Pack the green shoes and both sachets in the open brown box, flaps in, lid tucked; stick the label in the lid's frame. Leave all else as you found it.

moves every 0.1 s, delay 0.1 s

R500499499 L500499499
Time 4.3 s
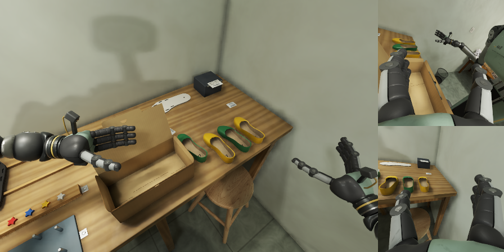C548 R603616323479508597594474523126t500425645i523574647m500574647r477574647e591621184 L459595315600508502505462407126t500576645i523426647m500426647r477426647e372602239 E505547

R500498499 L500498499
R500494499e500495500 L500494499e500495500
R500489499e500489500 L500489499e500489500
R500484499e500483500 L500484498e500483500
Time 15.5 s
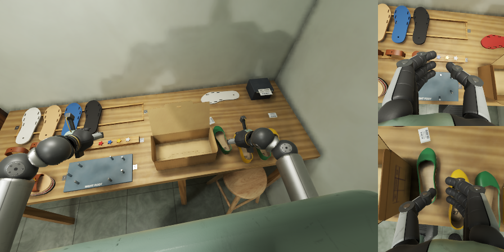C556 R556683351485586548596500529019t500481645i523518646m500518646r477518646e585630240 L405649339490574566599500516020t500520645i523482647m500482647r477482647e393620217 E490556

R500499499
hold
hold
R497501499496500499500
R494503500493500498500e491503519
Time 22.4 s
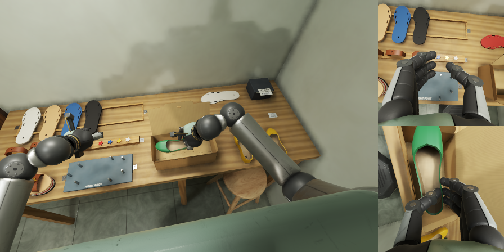C556 R496664340467589530485464592000t500493644i523507646m500508646r477507646e578623280 L405649339490574566599500516020t500520645i523482647m500482647r477482647e394620217 E490556

R498512501487500498500e502475541
R499515502485500498500e502471544
R499516501484500498500e496472538
R499522501485501498500e492478529
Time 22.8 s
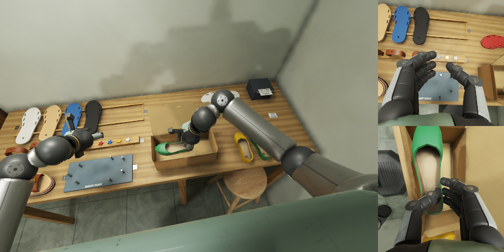C556 R495671340470595510484485597000t500493644i523507646m500508646r477507646e578612296 L405649338490574566599500516020t500520645i523482647m500482647r477482647e394619217 E490556

R499527500488501498500e491484521
R500532500493500499500e496489513
R501533500e499496504
R502531500
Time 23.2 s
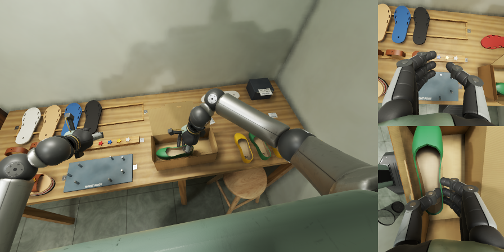C556 R494685340472596498484497599000t500493644i523507646m500508646r477507646e577608302 L405649338490574566599500516020t500520645i523482647m500482647r477482647e394619217 E490556

R502526499
R501519499
R501513499
R501506499501500500500
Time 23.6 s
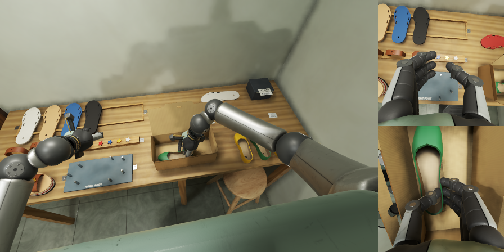C556 R494694340472596498484497599000t500493644i523507646m500508646r477507646e575610300 L405649338490574566599500516020t500520645i523482647m500482647r477482647e394619217 E490556

hold
R501499499
hold
Rt500514493i500491496m500491496r500492496
Rt500505498i500497499m500497499r500497499
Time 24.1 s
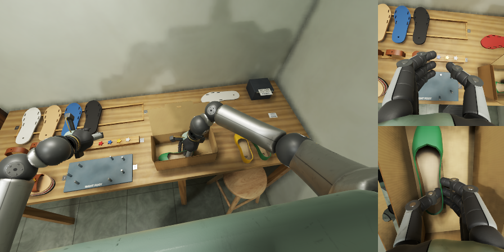C556 R494695340472596499484497599000t500493644i523507646m500508646r477507646e575610300 L405649338490574566599500516020t500520645i523482647m500482647r477482647e394619217 E490556

Rt500499500i500501500m500501500r500501500
hold
Ri500501500m500501500r500501500
Rt500500499i500501500m500501500r500501500
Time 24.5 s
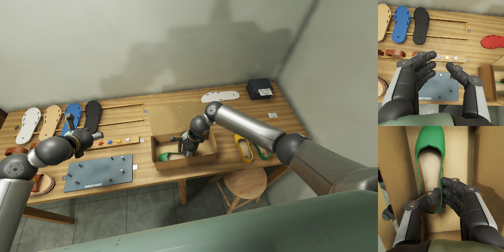C556 R494695340472596499484497599001t500491645i523509646m500509646r477509646e575610300 L405649338490574566599500516020t500520645i523482647m500482647r477482647e394619217 E490556

Rt500498499i500503500m500503500r500503500
Rt500492500i500506500m500506500r500508500
Rt500490500i500508500m500507500r500508500
Rt500492500i500506500
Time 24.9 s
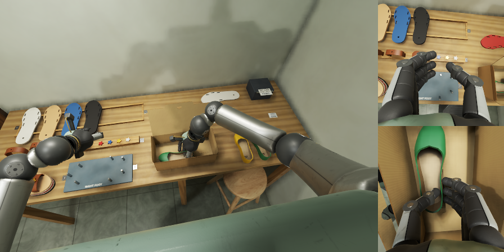C556 R494695340472596499484497599011t500486644i523514646m500514646r477514646e575610300 L405649338490574566599500516020t500520645i523482647m500482647r477482647e394619217 E490556

hold
Rt500498500
R501498500
R502489500
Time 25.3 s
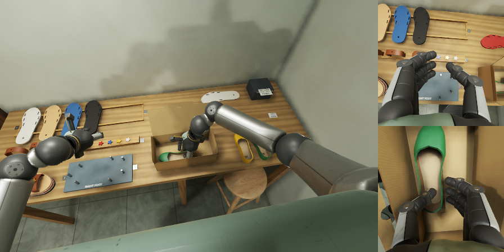C556 R494695340472596499484497599018t500481644i523517646m500517647r477517646e575610300 L405649338490574566599500516020t500520645i523482647m500482647r477482647e394619217 E490556

R504478501
R507466502501500501500
R512458502503500501500e519486508
R522457500505502501500e531485503
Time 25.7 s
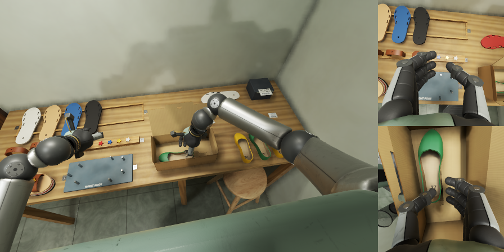C556 R497681341471596501484494599018t500481644i523517646m500517647r477517646e581606302 L405649338490574566599500516020t500520645i523482647m500482647r477482647e394619217 E490556

R531461497507505502500e541488493
R537473495506510504500
R540486494505515506500
R541494494505517506500
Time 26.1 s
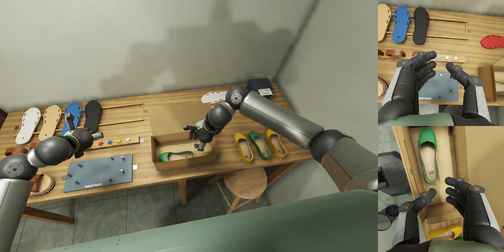C556 R512669340468593515499484599018t500481644i523517646m500517647r477517646e601603294 L405649338490574566599500516020t500520645i523482647m500482647r477482647e394619217 E490556

R540496494504517506500
R538497495504517506500
R538498495504517506500
R538499495504517506500
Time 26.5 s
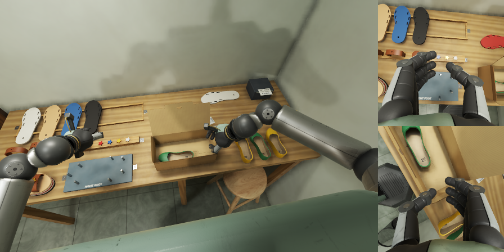C556 R529668338465589529526480594018t500481644i523517646m500517647r477517646e619598279 L405649338490574566599500516020t500520645i523482647m500482647r477482647e393620217 E490556

R537500495503517505500
R536502496502517505500
R535504497502518505500
R534506498501518504500
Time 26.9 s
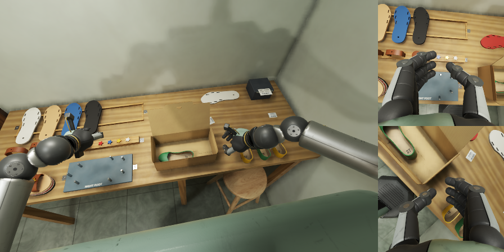C556 R544669337468586540552480583018t500481644i523517646m500517647r477517646e630589267 L405649339490574566599500516020t500520645i523482647m500482647r477482647e393620217 E490556

R533507499499518504500
R532508500498518504500
R530510499498517503500
R530511500498518503500
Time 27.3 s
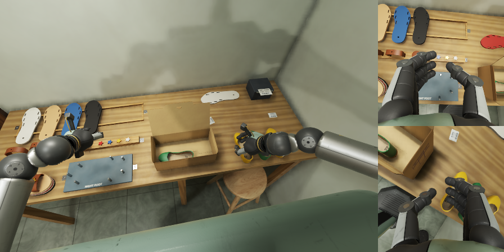C556 R559673337475585545573486567018t500481644i523517646m500517647r477517646e635583262 L405649339490574566599500516020t500520645i523482647m500482647r477482647e393620217 E490556

R530511500498518503500
R530511500498518504500e504491497
R530510500497518504500
R530510500497518503500
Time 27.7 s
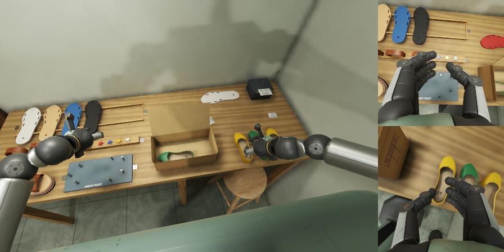C556 R572678338483586547589493545018t500481644i523517646m500517647r477517646e637579260 L405649339490574566599500516020t500520645i523482647m500482647r477482647e393620217 E490556

R529510500497518503500
R527510500498517503500
R523509500498514503500e498513485
R518507500498511502500e495521479
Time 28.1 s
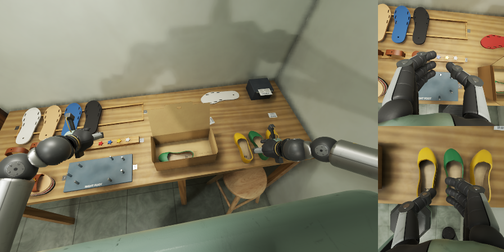C556 R584683339490588547598499522018t500481644i523517646m500517647r477517646e637580256 L405649339490574566599500516020t500520645i523482647m500482647r477482647e393620217 E490556

R513505498498508501500e495518482
R507501499500504500500e497510491
R502500498500502500500
hold
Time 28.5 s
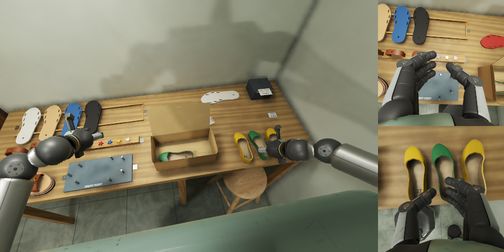C556 R588684338493588546599500514018t500481644i523517646m500517647r477517646e636584252 L405649339490574566599500516020t500520645i523482647m500482647r477482647e393620218 E490556

hold
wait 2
R499499499
hold
R499499499
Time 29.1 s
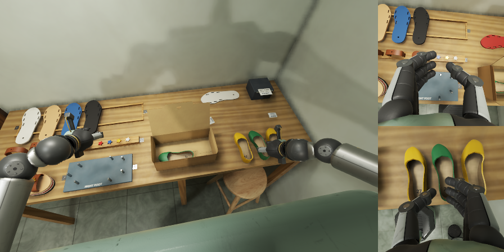C556 R587684338493588546599500514018t500481644i523517646m500517647r477517646e636584252 L405649339490574566599500516020t500520645i523482647m500482647r477482647e393620217 E490556

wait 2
R499500499498498500500
R498502500495496499500e494510504
R498504502492495498500
R498507502489494498500e487519513
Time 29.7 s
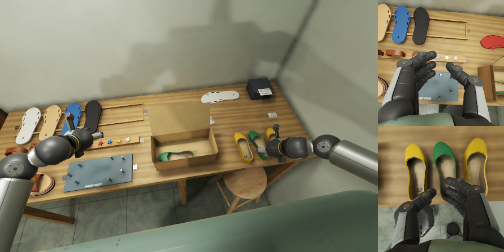C556 R587686339492591540598500519018t500481644i523517646m500517647r477517646e634588254 L405649339490574566599500516020t500520645i523482647m500482647r477482647e393620218 E490556

R498510502489495498500e484523513
R498512501490496498500e481527511
R498514501492497498500e480527509
R498515501494499498500e480525507
